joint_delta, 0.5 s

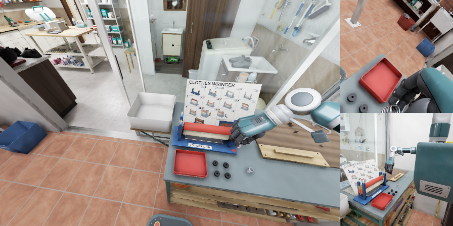R joints 95 75 -96 107 127 -76 -76, 415 -240 211, 0 1 -100, -21 98 1, 14, tips 16 32 125, 22 62 125, 4 60 126, -13 55 121, -28 57 109. Torso joints 793. Base. Camera 132 6 635, 69 10 -72, 14 -99 0

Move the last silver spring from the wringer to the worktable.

R405548416460475587330486t499508498i499496499m500495498r500500500l500500500 T502 B500500500
